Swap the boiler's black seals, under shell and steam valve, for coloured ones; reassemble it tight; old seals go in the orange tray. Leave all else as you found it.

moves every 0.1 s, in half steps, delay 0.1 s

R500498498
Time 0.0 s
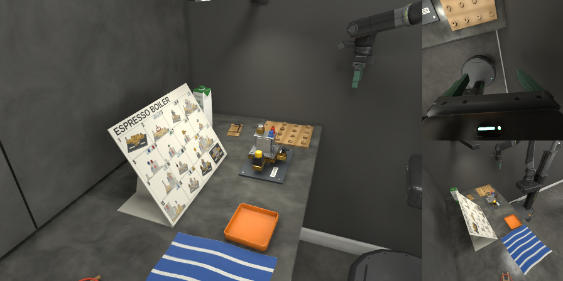C528 R653602560500600500551500586110e682505481

B503502500
B511506500
B522512500
B533518500
B542524500
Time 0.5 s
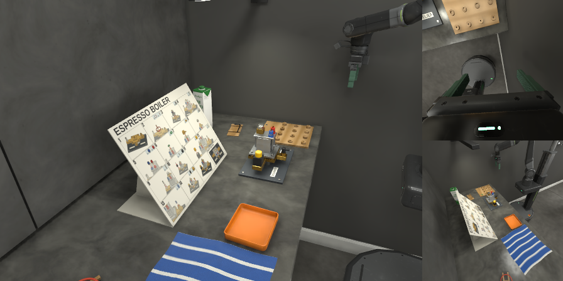C528 R646602561500600500551500586110e677505481

B550528499
B554530499
B557531500
B557532500
B554531500
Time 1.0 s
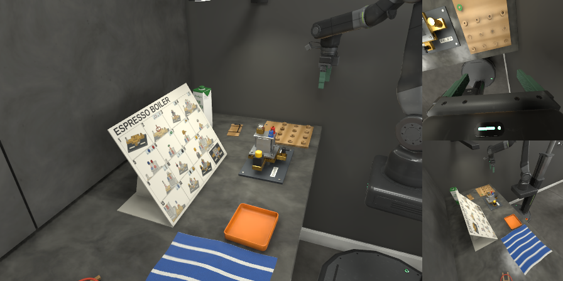C528 R614602562500600500551500586110e647505483

R502500498 B549528500
B543524500
B535519499
B525513499
B513507500
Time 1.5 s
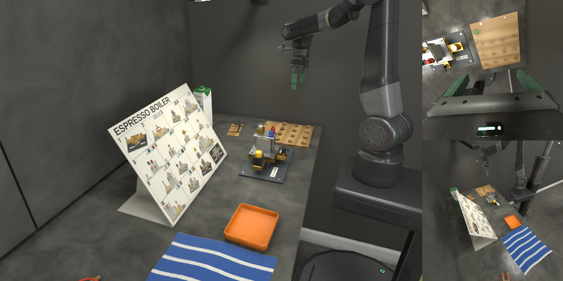C528 R587602563500600500552500586110e619505483

hold
hold
hold
hold
hold
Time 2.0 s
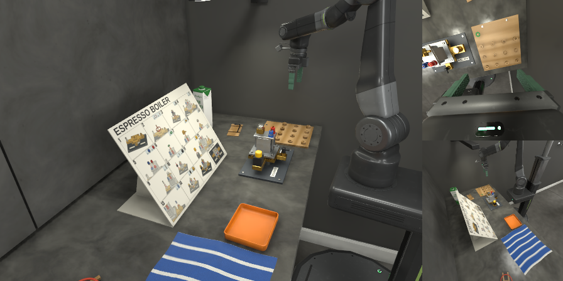C528 R586602563500600500552500586110e615505484

hold
hold
R474500469500506500460
R447500438500512500460
R430500420500516500460
R428500418500516500460
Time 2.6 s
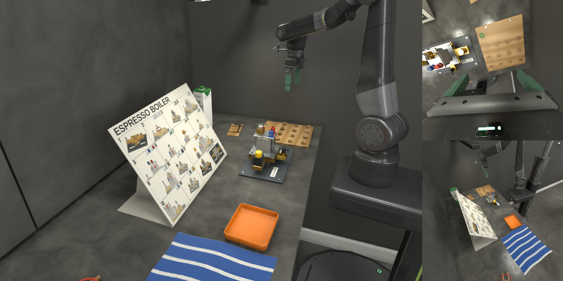C528 R580602557500600500555500583106e615504480

R428500418500516500460
R427502416500516502466
R427502414500516502500
R427500416498518500500
R425502417498518500500
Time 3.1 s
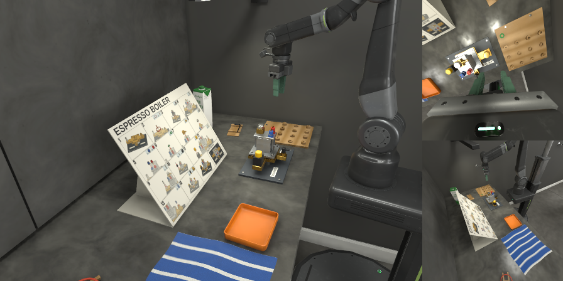C528 R561603535500600501567499574036e614503471

R426502419500516502500
R433502423500514502500
R444502435498514500500
R464502461
hold
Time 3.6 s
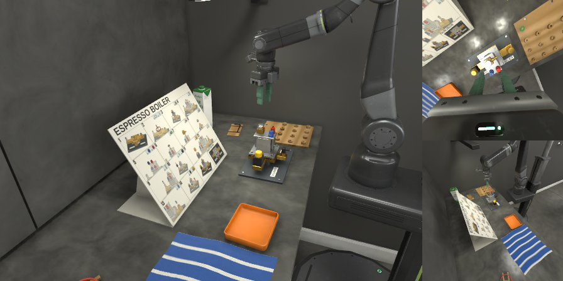C528 R543603515501600501577499564036e610503468

R500498498
hold
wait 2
R502498500
hold
hold
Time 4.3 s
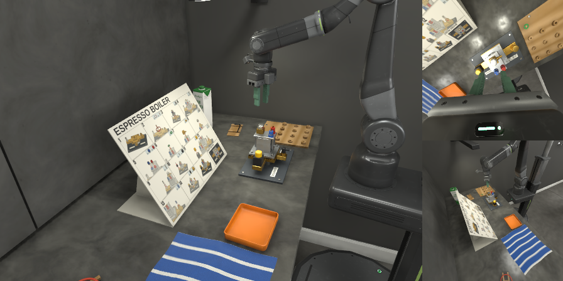C528 R541603513500600500578500563036e610504467

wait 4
R502508500500538502500
R502518501500578502500
R502524501500600500500
R504526499500606500500
R504528499500608500500
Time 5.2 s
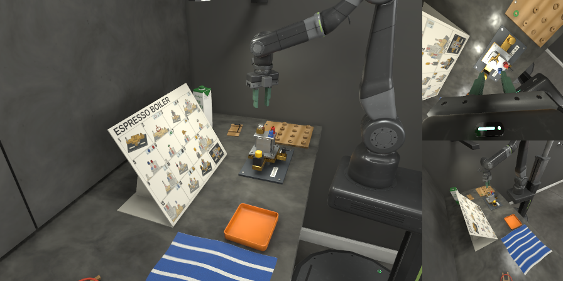C528 R541606513500600500598500521036e609504468

R504526499500608500500
R502526501500608500500
R502526501500608502500
R502526500500608502500
R504526499500606500500
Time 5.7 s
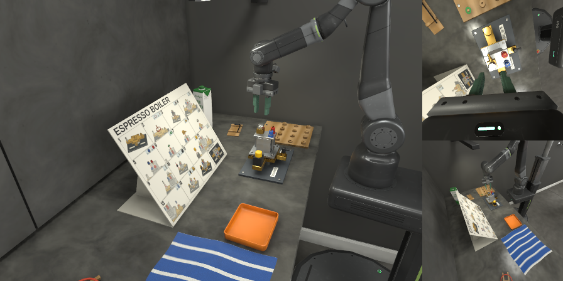C528 R541614514500600500571500430036e605505469

R502524500500598500500
R502520500500586500500
R502512500500554502500
hold
R502498500500502500500
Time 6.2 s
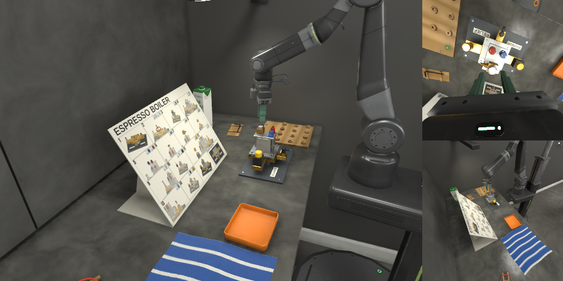C528 R542620514500600500499500400036e602506471

hold
hold
R502500500
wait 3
R500520500
R498540500
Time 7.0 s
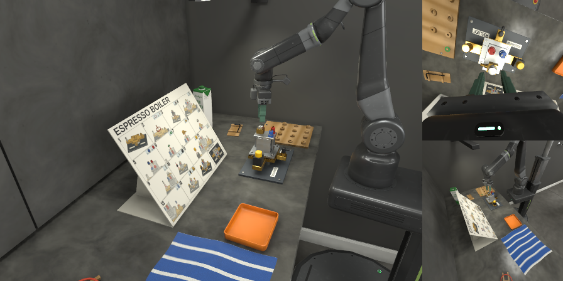C528 R542620514500600500499500400036e602506471

R500544500
R500534500
R502518500
hold
hold
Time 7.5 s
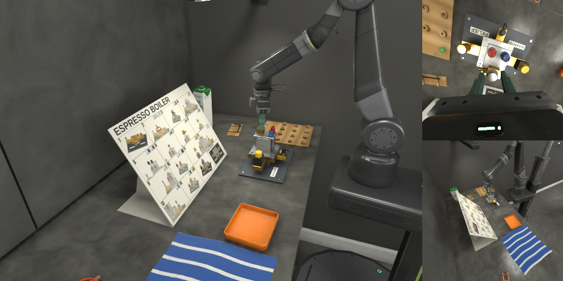C528 R541629514500600500499500400036e596508473

R502498500500500500464
hold
hold
hold
hold
hold
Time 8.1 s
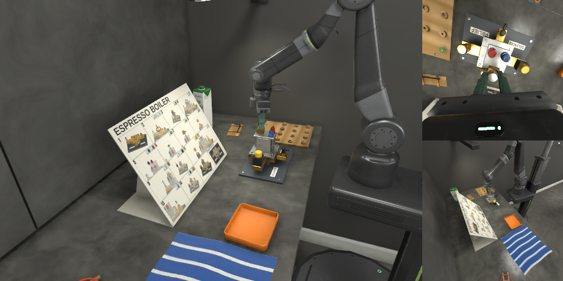C528 R542629514500600500499500400023e597508473

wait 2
R502500500500452500500
R502500500500402500500
R502500500500382500500
R502500500500382500500
R502500500500380500500
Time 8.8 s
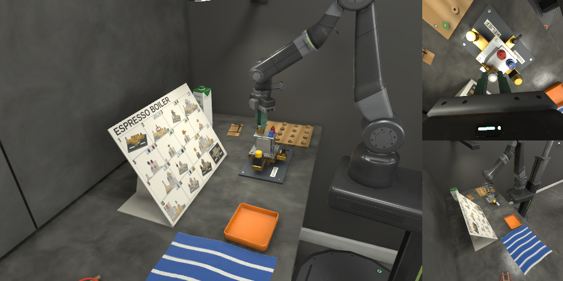C528 R542629514500600500552500415023e597508473

R502500500500380500500
R502500500500380500500
R502500500500380500500
R502500500500380500500
R502500500500380500500
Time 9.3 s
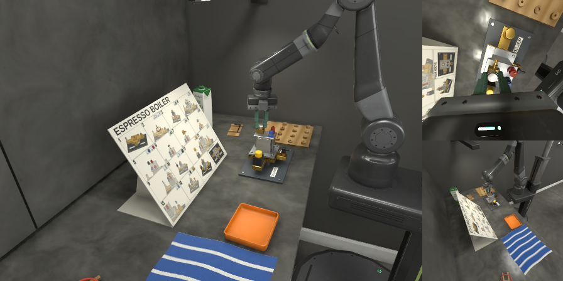C528 R541629514500600500600500508023e597507473

R502500500500380500500
R502500500500380500500
R502500500500380500500
R502500500500380500500
R502500500500380500500
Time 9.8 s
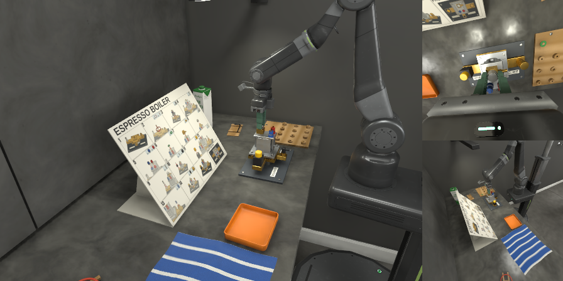C528 R541628514500600500538500593023e597507473

R502500500500380500500
R502500500500380500500
R502500500500382500500
R502500500500382500500
R502500500500380500500
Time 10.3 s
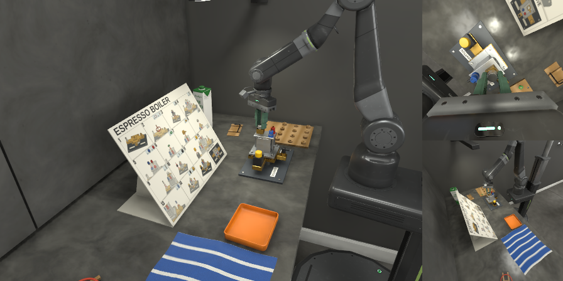C528 R541628514500600500435500576023e597507473

R502500500500380500500
R502500500500380500500
R502500500500380500500
R502500500500380500500
R502500500500380500500
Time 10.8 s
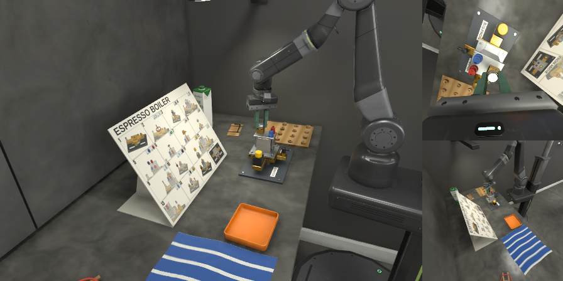C528 R541628514500600500403500476023e597507473

R502500500500388500510
R502500500500428500508
hold
hold
hold
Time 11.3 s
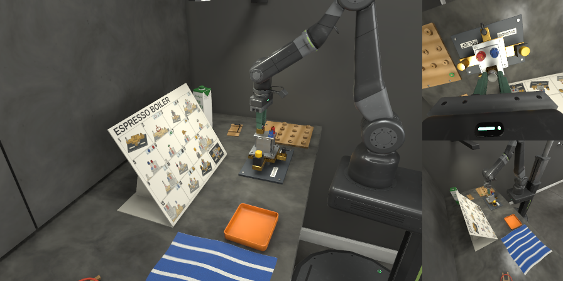C528 R542628514500600500446500416023e597507473

hold
R500498500500508502500
R500498500500548502500
R502498500500590500500
R502498500500612500500
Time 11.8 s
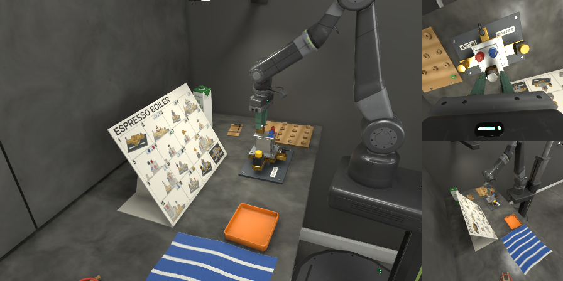C528 R541628514500600500434500425031e597507473

R502500500500616500500
R502500500500616500500
R500500500500616500500
R500498498500616500500
R501498498500616500500
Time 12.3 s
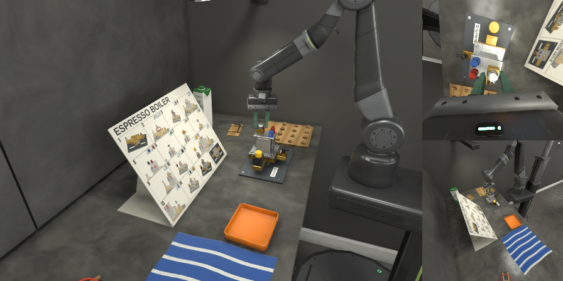C528 R541628514500600500402500519031e597507473

R502498500500616500500
R502500500500616500500
R502500500500616500500
R502500500500616500500
R502498500500616500500
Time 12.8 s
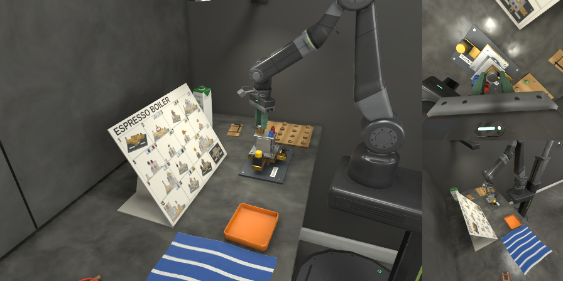C528 R541628514500600500470500595031e597507473

R502498500500616502500
R502498500500616502500
R502500500500616500500
R500500500500618500500
R500500500500618500500
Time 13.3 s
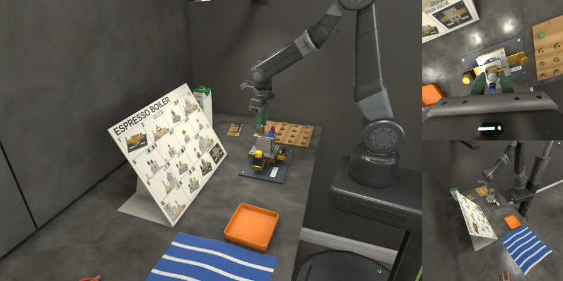C528 R542628514500600500576500565031e597507473

R501498498500616502500
R501498498500616502500
R502498500498616500500
R502500500498608500469
R502500500500568500500
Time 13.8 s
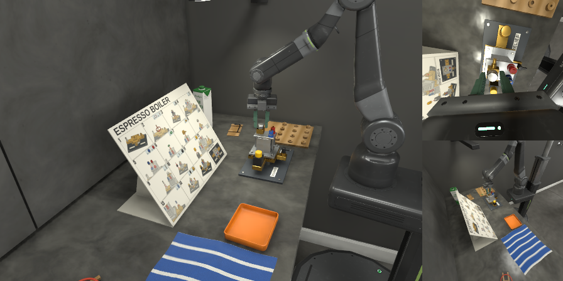C528 R541628514500600500596500474031e597507473

R502500500500526500500
hold
hold
hold
hold
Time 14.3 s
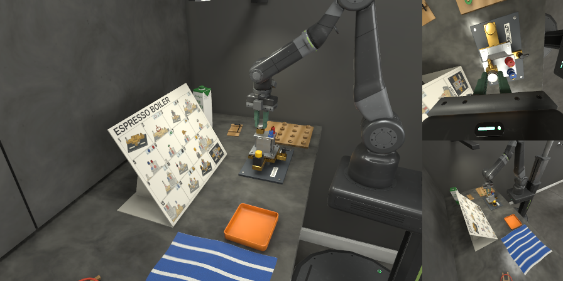C528 R542628514500600500584500446023e597508473

hold
R502498500500452500500
R502498500500404500500
R502498500500386500500
R502498500500384500500
R502498500500384500500
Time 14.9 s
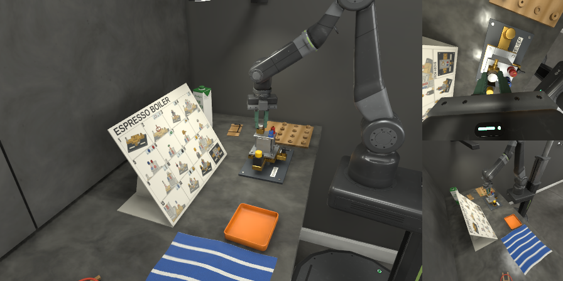C528 R541628514500600500600500508023e597507473

R502498500500384500500
R502498500500384500500
R502498500500382500500
R502498500500382500500
R502498500500384500500
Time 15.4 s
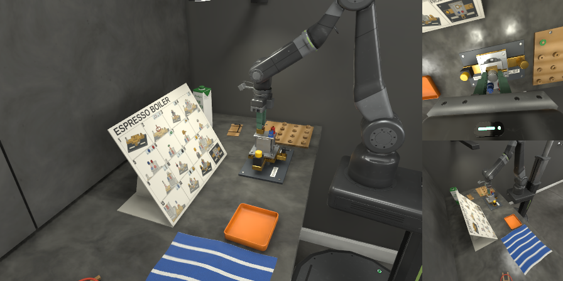C528 R541628514500600500540500592023e597507473

R502498500500384500500
R502498500500384500500
R502498500500384500500
R502498500500384500500
R502498500500384500500
